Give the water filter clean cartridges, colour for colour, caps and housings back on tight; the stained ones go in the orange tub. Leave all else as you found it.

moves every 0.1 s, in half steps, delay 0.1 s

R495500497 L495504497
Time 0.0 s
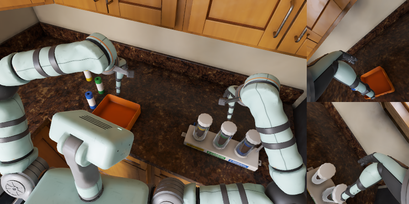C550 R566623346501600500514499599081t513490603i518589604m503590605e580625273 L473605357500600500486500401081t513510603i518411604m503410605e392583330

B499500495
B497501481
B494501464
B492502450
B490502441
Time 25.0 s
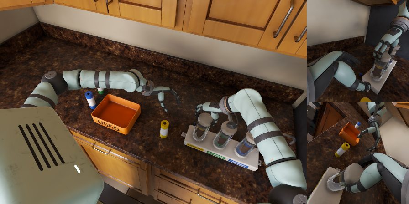C550 R553650350501600499428501570055t513505605i518572606m503573605e574611264 L520647365551565443426500433056t513495604i518427606m503426605e404620367

R496500499500616500500t500496500i499505500
R494500501500616500500
R494500503500616500500i499501500
R496500503502618498500
R496500501500620498500
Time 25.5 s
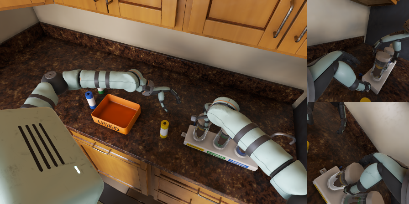C550 R553650350499600499528501596064t513501605i518578606m503577605e573599260 L520647365551565443426500433056t513495604i518427606m503426605e403620367

R498498500500618498500
R498498500499616496500
R496500499497618496500e429456578
R496500499498616498500
R496498499498610498500e421472565
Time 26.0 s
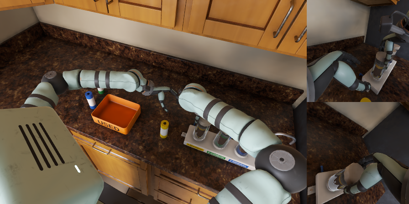C550 R553650350499600500599501517064t513501605i517578606m503577605e557586281 L520647365551565443426500433056t513495604i518427606m503426605e404620367

R493500497496602499500e395462565
R496496499500572498500e410468546
R496490503504532497500
R496498499
hold
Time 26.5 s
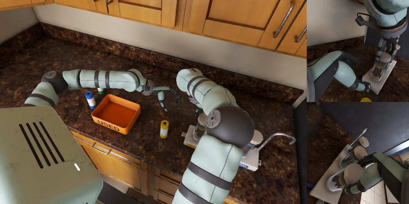C550 R553650350500600500584500445064t513501605i517578606m503577605e535577294 L520647365551564443426500433056t513495604i518427606m503426605e404620367

Ri500501500m500499500
R496500501500498500500t500505500i500496500m500495500
R494500501500496500500
R494502501500494500500m500495500
R496500499500492500500t500504500i500496500m500496500
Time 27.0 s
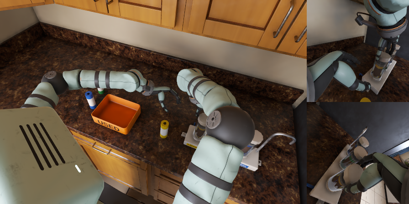C550 R553650350500600500584500446058t513504605i517575606m503574605e535577294 L520647365551565443426500433056t513495604i518427606m503426605e404620367

R498500498500482500500t500504500i500496500
R498500498500466500500t499500500i500501500m501500500
R496500499500438500500t500510500i500495500m500497500
R496500499500406500500t500521498i500489499m500494499
R496500499500388500500t501527496i500483499m500491499
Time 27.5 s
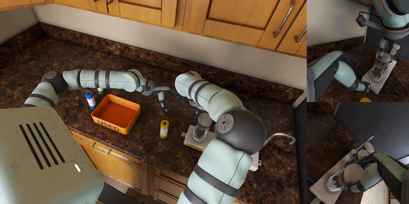C550 R553650350500600500596500473054t513506605i517573606m503572605e540575290 L520647365551565443426500433056t513495604i518427606m503426605e404620367

R496502499500384500500
R496502499500382502500t501527495i500483498m501489498
R496502499500382502500t500525496e591554403
R496502499500382502500t500523496i499484498m501490498
R495502497500384502500t500522497i499486499m501491499
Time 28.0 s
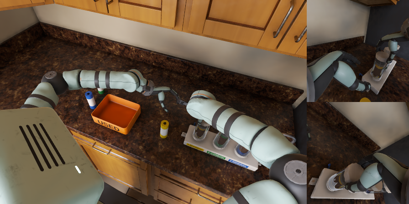C550 R553649350500600499568500573050t514508605i518571606m503571605e563582268 L521647365551565443426500433056t513495604i518427606m503426605e404620367

R495502497500388502500t500519497i499488499m501492499
R495502497500392502500t500516498i500490499m501493499e538574468
R497502496500392502500t500513498i500491499e533588489
R497502496500388502500t500514498
R497502496500382502500t500515498i499490499
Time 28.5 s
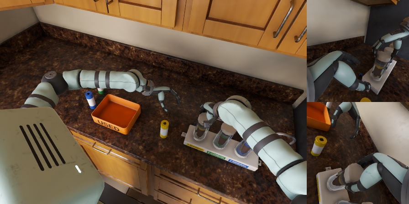C550 R553649350501600499470501595051t513508605i518572605m503571605e574599258 L520647365551565443426500433056t513495604i518427606m503426605e403620367

R495500497500380502500t500513499i499491500m500493499
R496500499500400502500t500512499e479558574
R496500499500446502500i500492500
Rt499514499i500491499
R495500497500498498500t499516498i500490499
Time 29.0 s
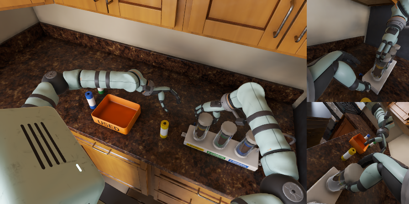C550 R553649350499600500406499535051t514508604i518572606m503571605e571612272 L521647365551565443426500433056t513495604i518427606m503426605e404620368

hold
R495502497500502498500t500510500i500494500m501496500
R496502499500508498500t501501500i500499500m500499500
R496500499500520500500t501499500i500501500m500501500e508516487
R496502499500536500500t501499500i500502500m500502500
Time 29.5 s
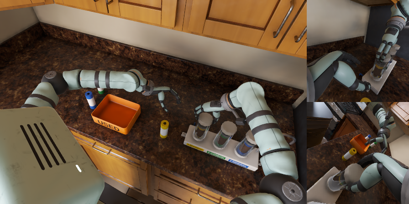C550 R553649350500600500407500537052t512507604i518571605m503571605e571612272 L520647365551565443426500433056t513495604i518427606m503426605e403620367

R496502499500560500500t501499500i500503500m500502500
R496502499498588498500t501498500i500503500m500503500
R496500499500608498500t501495500i500504500m500504500
R494500499502616500500t500496500
R494500499500616500500
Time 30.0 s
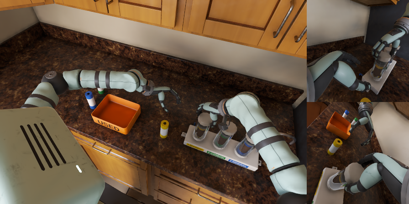C550 R553649350501600499450501587059t513504604i518575605m503575605e575608260 L521647365551565443426500433056t513495604i518427606m503426605e403620367

R494500501500616500500
R496500503500618500500
R496500503500618498500t499500500
R496500501500618498500
R496500501500618498500
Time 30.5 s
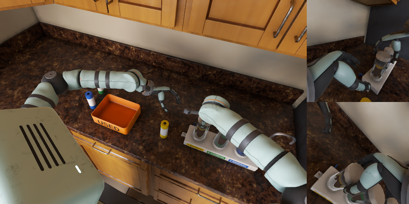C550 R553650350499600499555501584063t513501604i518577605m503577605e571596264 L520647365551565443426500433056t513495604i518427606m503426605e403620367

R498500500497616496500e433448579
R498498498497618496500
R496496499499616496500
R493500497498608498500e415472568
R495500497496598499500e394466563
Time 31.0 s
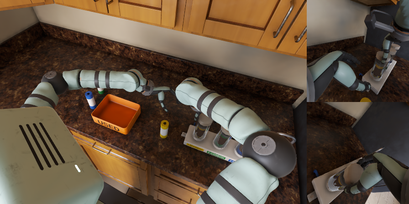C550 R553650350500600500598500479063t513501604i518577605m503577605e545581289 L520647365551565443426500433056t513495604i518427606m503426605e404620367

R496494501500560498500e425478538
hold
hold
hold
R498502498500500500500
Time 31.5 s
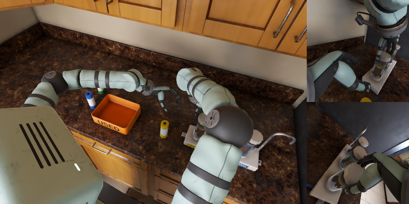C550 R553649350500600500584500445063t513501604i518577605m503577605e534577294 L520647365551565443426500433056t513495604i518427606m503426605e404620368

hold
R494500501500498500500t500505500i500495500m500495500
R494500501500496500500
R496500501500494500500t500505500m500495500
R496500499500492500500t500505500i500496500m500496500
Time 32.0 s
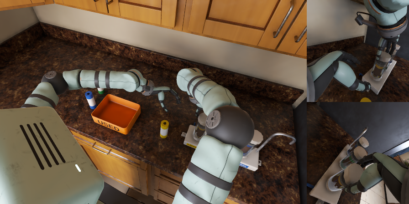C550 R553649350500600500584500446057t513504604i518574605m503574605e534577294 L520647365551565443426500433056t513495604i518427606m503426605e404620367

R496500499500484500500t500507500i499495500m500498500
R496500499500468500500t501517499i499489500m500495499
R496500499500442500500t501526496i499483498m501492498
R496500499500410500500t501526496
R496502499500390502500t501527495i500482497m501490498
